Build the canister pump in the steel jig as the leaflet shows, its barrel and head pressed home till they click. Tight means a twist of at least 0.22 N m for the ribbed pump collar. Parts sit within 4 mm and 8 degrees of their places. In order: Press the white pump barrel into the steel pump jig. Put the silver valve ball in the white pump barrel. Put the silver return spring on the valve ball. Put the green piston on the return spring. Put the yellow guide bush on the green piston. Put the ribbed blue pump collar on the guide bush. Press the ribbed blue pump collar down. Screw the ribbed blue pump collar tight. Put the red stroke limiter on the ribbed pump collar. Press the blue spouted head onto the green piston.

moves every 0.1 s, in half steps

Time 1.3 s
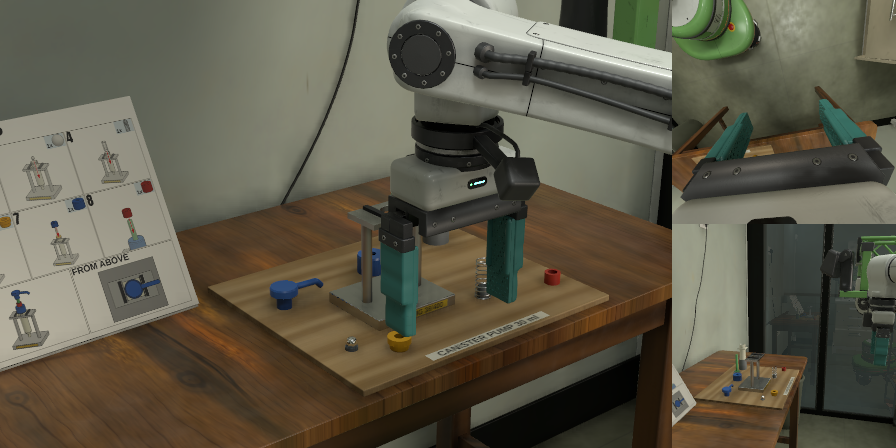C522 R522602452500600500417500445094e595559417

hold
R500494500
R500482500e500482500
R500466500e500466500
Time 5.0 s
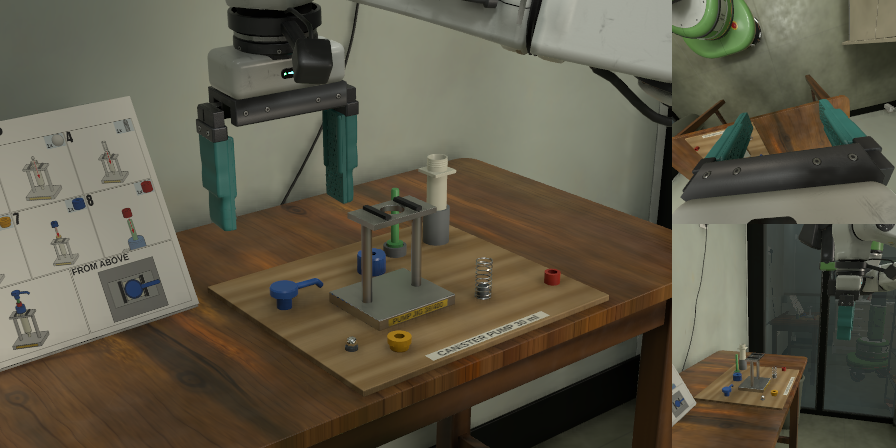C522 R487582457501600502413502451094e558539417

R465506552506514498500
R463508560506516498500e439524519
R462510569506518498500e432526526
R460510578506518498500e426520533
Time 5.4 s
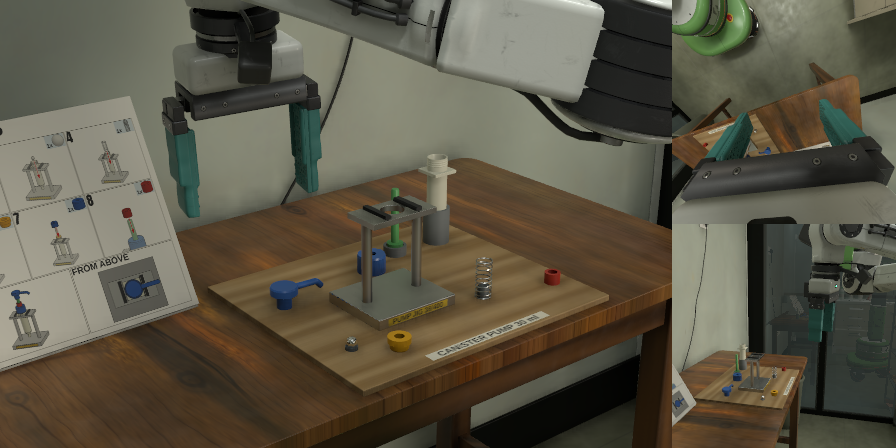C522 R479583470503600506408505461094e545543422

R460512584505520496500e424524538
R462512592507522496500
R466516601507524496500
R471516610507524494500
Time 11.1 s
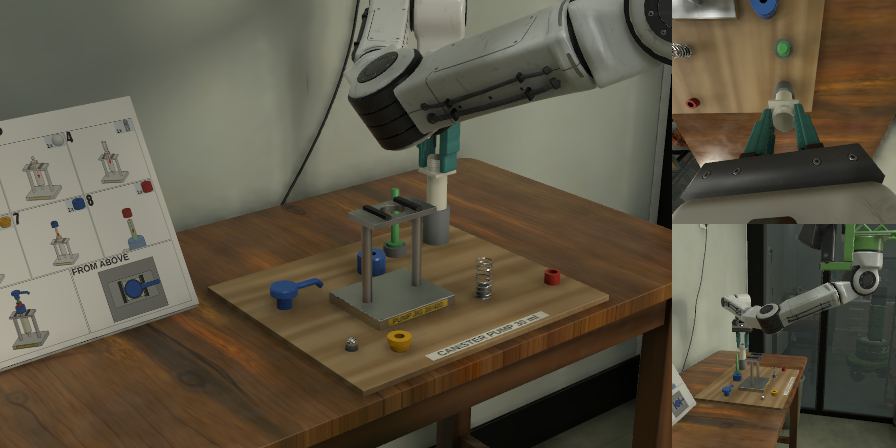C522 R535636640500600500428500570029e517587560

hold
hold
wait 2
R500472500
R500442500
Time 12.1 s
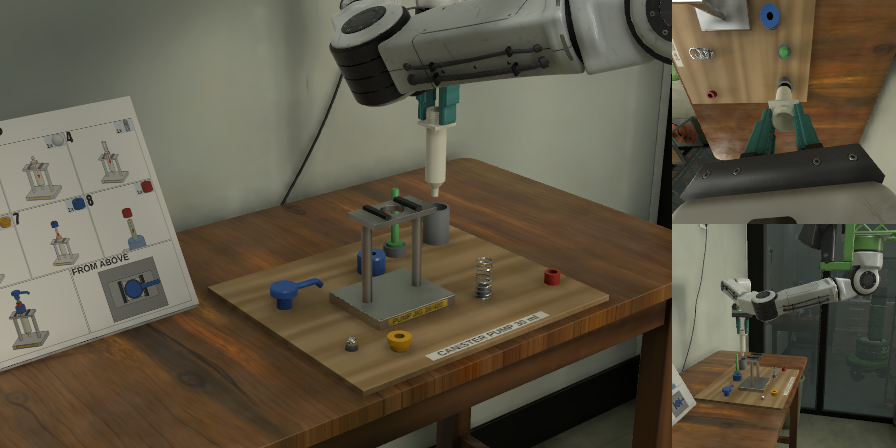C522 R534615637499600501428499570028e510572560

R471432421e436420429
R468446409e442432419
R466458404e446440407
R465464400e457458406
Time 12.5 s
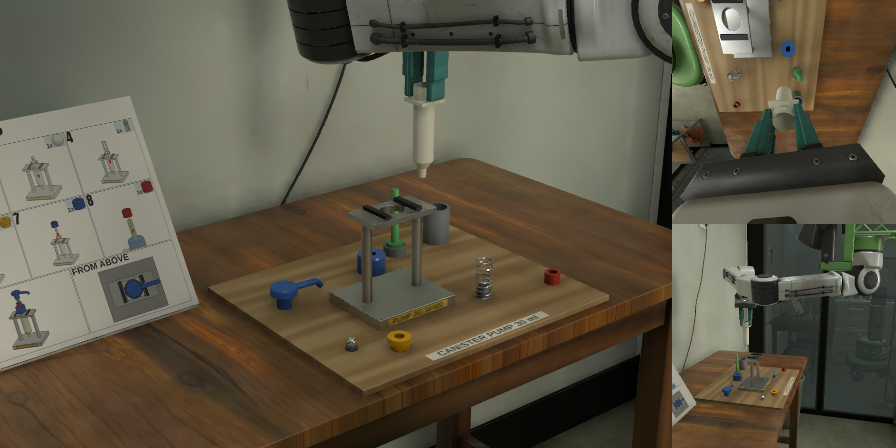C522 R528603619499600501428499570028e498557544

R465468398
R465472398499502498500e473516404
R465476398e479526404
R466482402e487528410
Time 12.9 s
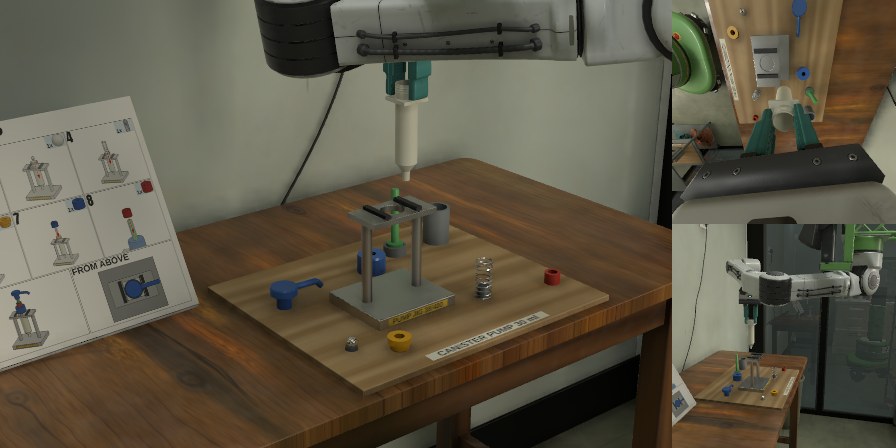C522 R521597601500600501429499570028e491558523

R474494422e493514425
R483510447e496508443
R490512472
R495510489
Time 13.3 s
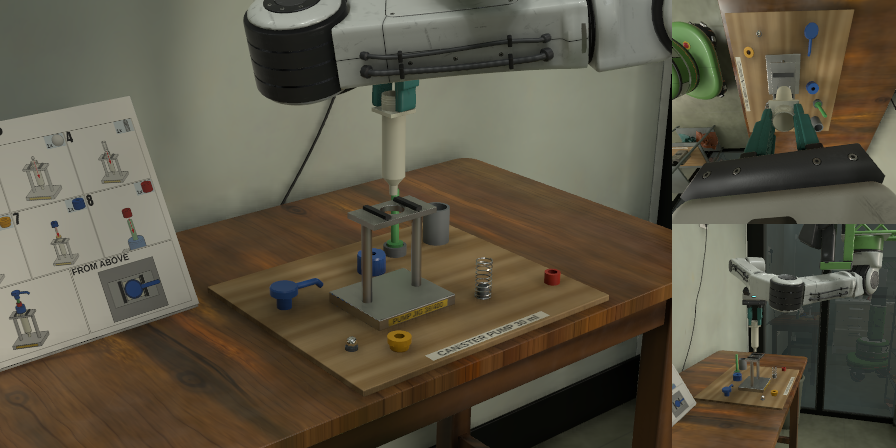C522 R516597586500600500429500570028e490560511

R499504498
hold
hold
R500522500500498500500e498494494
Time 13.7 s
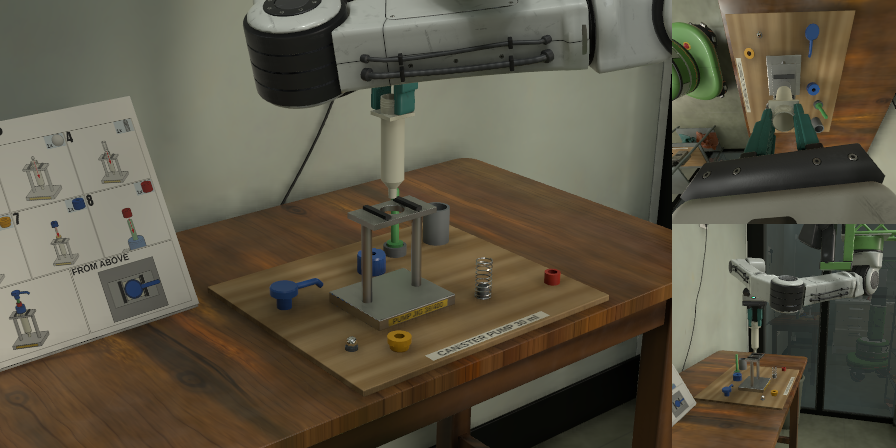C522 R516598586500600500429500570028e490560510

R501548502e499496490
R501564502e501512489
R500572500
R499582498
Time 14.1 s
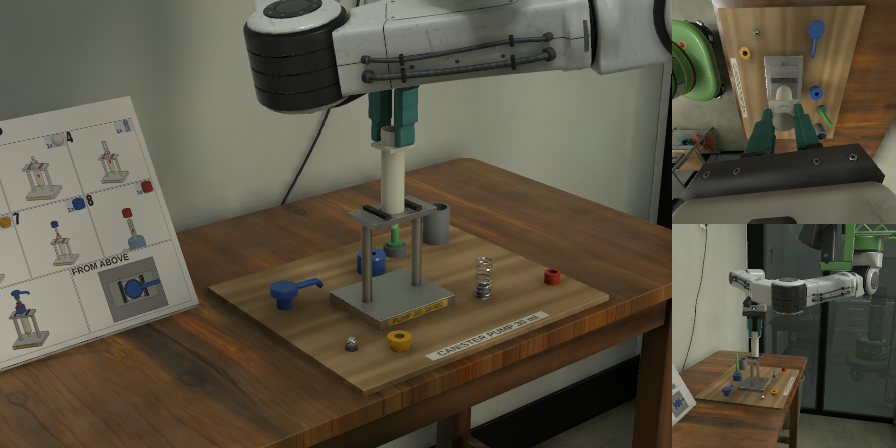C522 R516610586500600500428500570028e491563508

R500584500
R500574500
R500556500
R500532500
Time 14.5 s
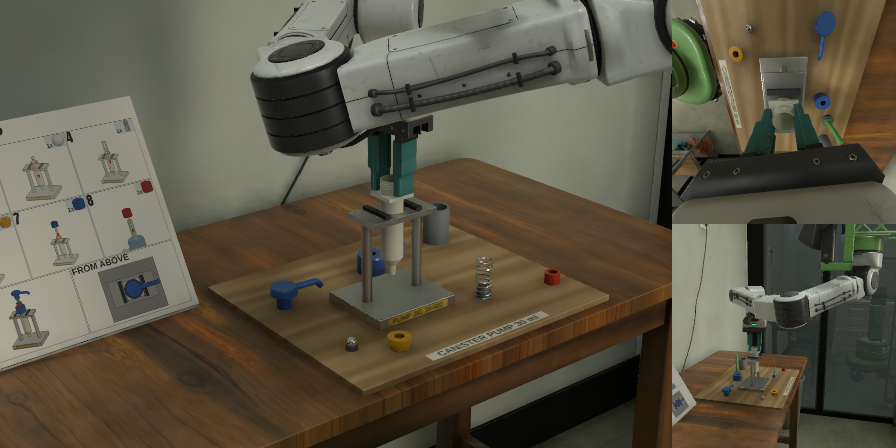C522 R516626586500600500428500570028e493572507

R502514499
hold
hold
hold
R500502500
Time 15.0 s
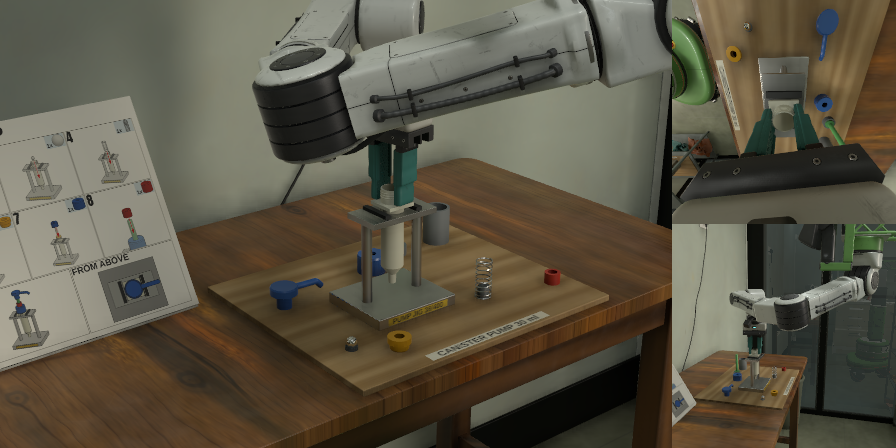C522 R516628586500600500428500570028e493574507

R500506500
R500512500
R500516500e502504499
R500518500e502504499
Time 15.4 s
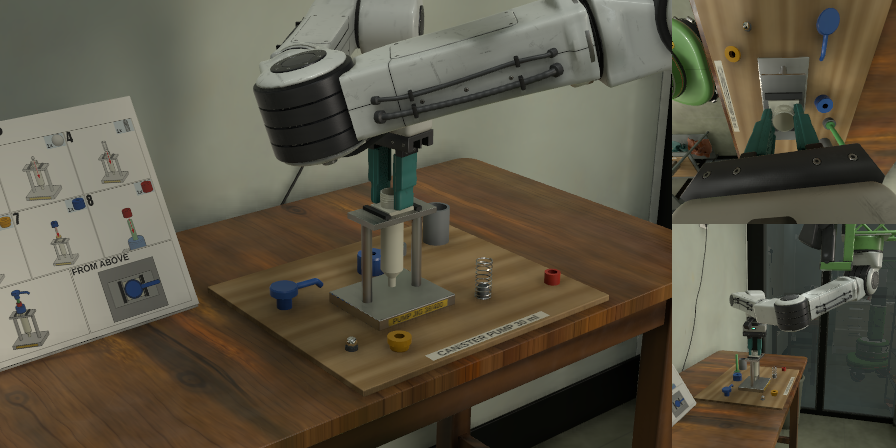C522 R516629586500600500428500570028e493574507

R500524500e502508499
hold
hold
R500514500
R500506500
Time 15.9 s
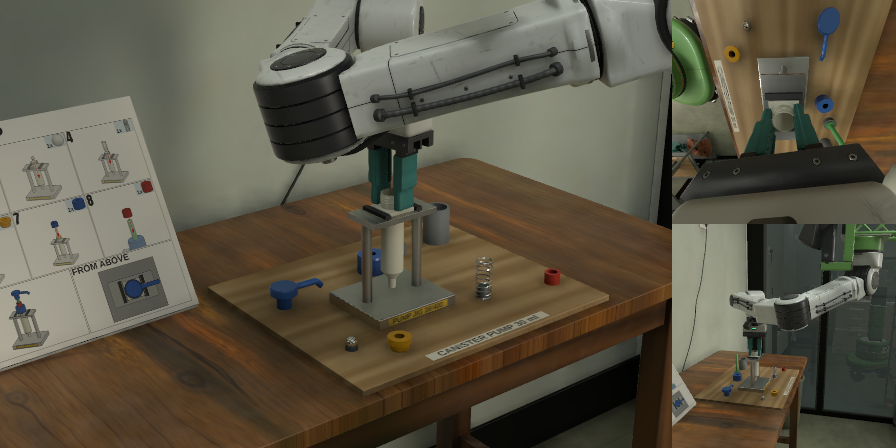C522 R516630586500600500428500570028e493574507

hold
R500504500
hold
hold
R500500500
R500496500
hold
R500494500
hold
hold
R500496500
R500498500500500500515
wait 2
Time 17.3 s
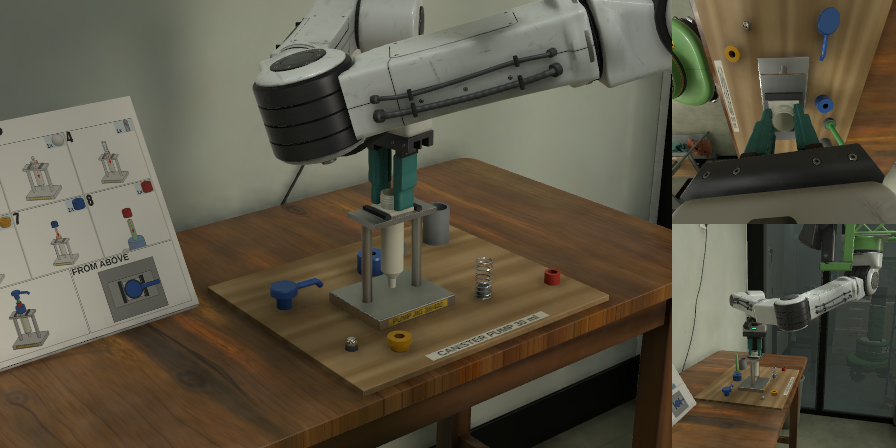C522 R516630586500600500428500570028e493574507

hold
hold
hold
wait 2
R500472500
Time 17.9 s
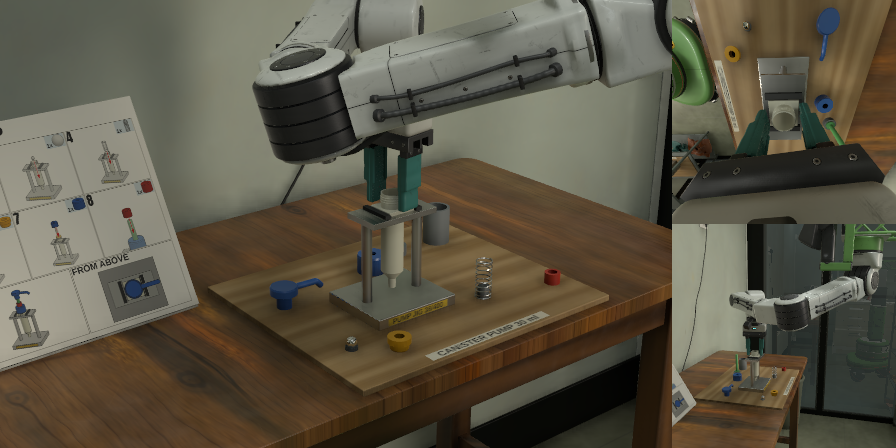C522 R516629586500600500428500570043e493574507

R499444496500502500491
R494438485500514500500
R490452472500528500500
R486476465500536500500
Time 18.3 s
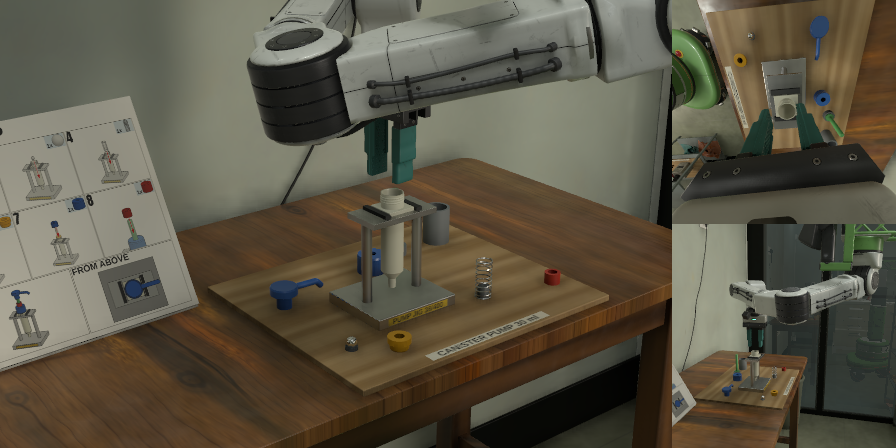C522 R515618583500600500436500577034e492568504

R483498461500540500500e501486458
R483510461498540501500
R483512461500540500500
R485512463500540500500
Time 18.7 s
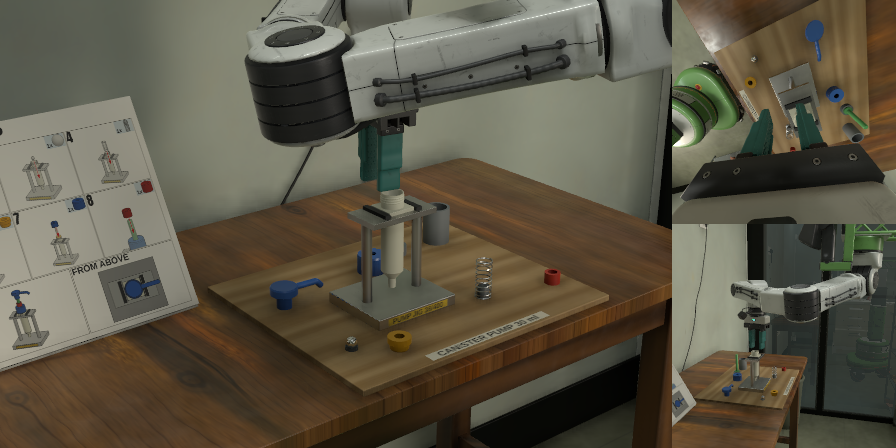C522 R511619575500600500461500592034e492566495

R485512461500540500500
R483512461500540500500
R483512461500540500500
R483512461500540500500
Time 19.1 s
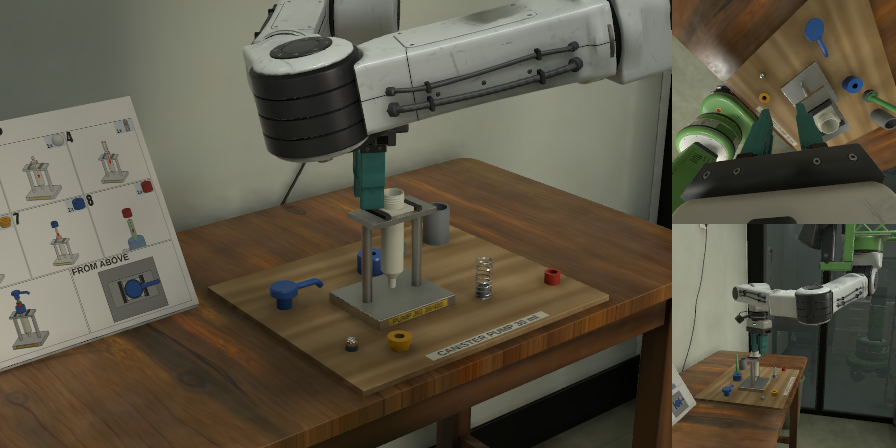C522 R508622567500600500489500599034e494566485

R483512461500540500500
R483520461500540500500e511494459
R485534463500540500500
R486564466498534501500
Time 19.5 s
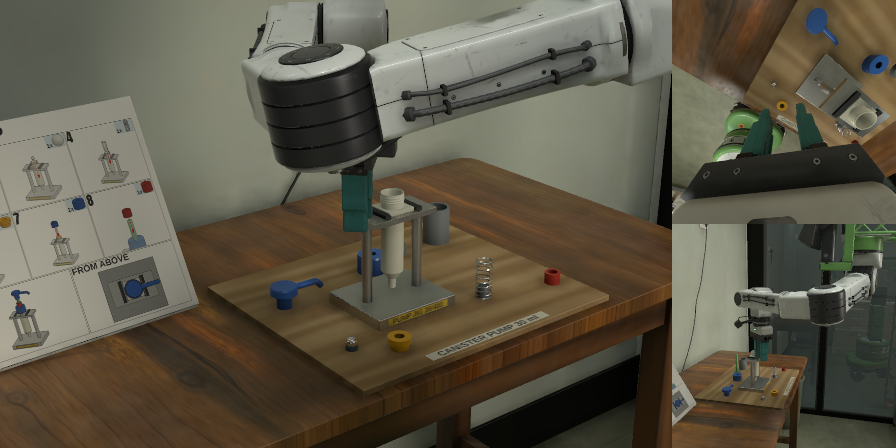C522 R504627559500600500519500598034e496566476

R488594472500528500500
R493610481500520500500
R495608489500512500500
R498588494
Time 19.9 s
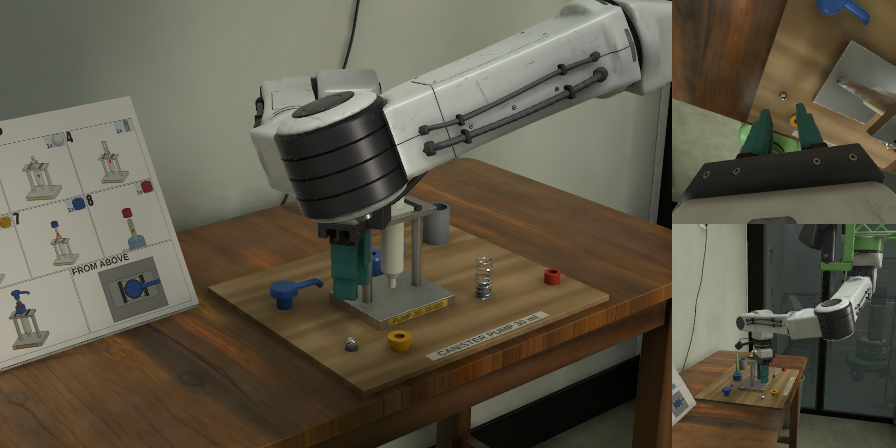C522 R502648555500600500534500594034e500577473

R499564496
R500534500
R501514502
hold
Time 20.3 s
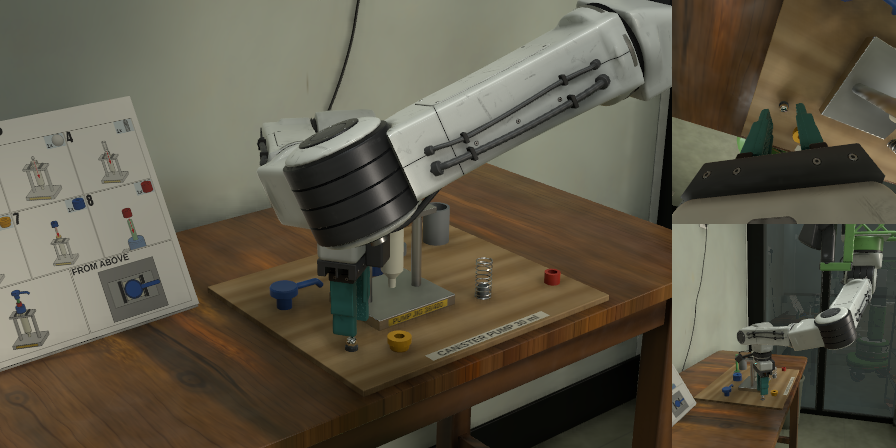C522 R502657554500600500534500594034e502582473

R499500498
hold
hold
hold
